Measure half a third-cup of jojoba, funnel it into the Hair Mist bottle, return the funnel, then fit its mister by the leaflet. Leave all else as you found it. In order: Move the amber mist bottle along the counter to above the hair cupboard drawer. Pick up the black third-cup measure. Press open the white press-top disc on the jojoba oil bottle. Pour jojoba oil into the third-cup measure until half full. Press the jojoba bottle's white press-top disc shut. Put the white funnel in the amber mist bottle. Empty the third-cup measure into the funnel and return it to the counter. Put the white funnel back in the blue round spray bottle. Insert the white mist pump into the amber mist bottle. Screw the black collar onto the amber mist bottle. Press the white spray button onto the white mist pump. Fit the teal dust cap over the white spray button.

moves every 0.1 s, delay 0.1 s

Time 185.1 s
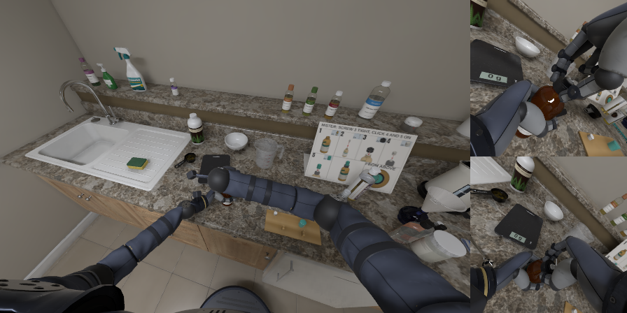C545 R489640345501600505518495598023t515526624i524562624m507568625r490543556l478542551e562598294 L498660346595531497497500400017t515478623i521443624m505447625r488438621l473426609e409626259 E508545

R500500500500516500500e485495504
R500500500500515500500e487493505
R500500500500510500500t506519495i498493498
hold
hold
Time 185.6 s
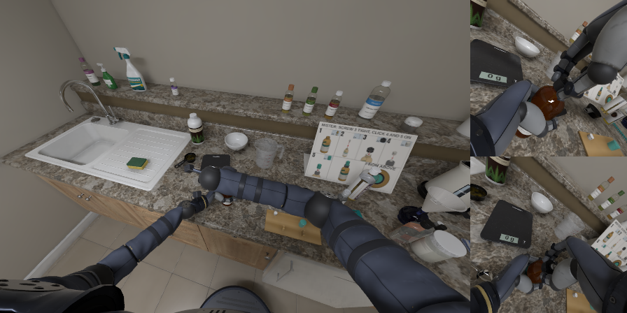C545 R489640345502600504541495591023t514527624i523560624m507568625r490543556l478542551e556596295 L498660346595531497497500400018t515478623i522442624m505448625r488438621l472426609e409626259 E508545

Rt501515496m499485494
hold
hold
Rt499514495 Lt503474494i498515495l500503500
hold
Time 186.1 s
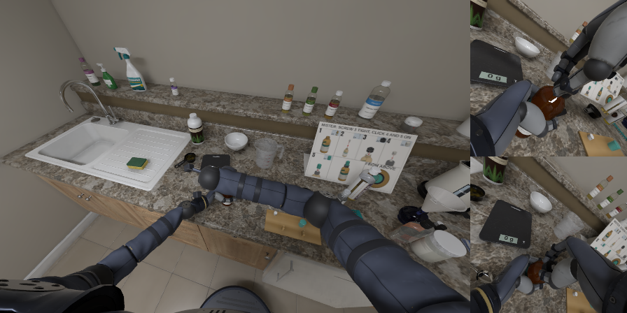C545 R489640345502600504542495591019t519530624i523559624m507568625r490543556l478542551e555596295 L498660346595531498497500400018t516478623i522442624m505448625r488438620l472426609e409626259 E508545

hold
Rt499514496i500495499
hold
hold
hold
